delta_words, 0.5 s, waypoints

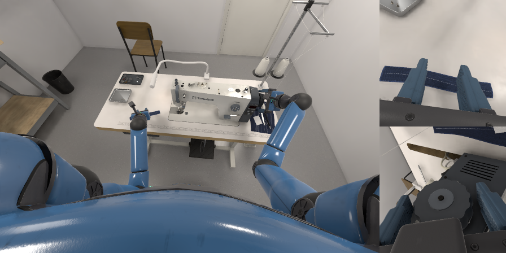R 402 587 513, -25 71 66, -8 66 -75, 94. L -301 684 509, -23 56 79, 96 0 29, 43. Camera 744, 0 86 50, 100 0 0

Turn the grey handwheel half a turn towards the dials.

R down 1 tipnear 11 tipleft 1 close 24 L away 1
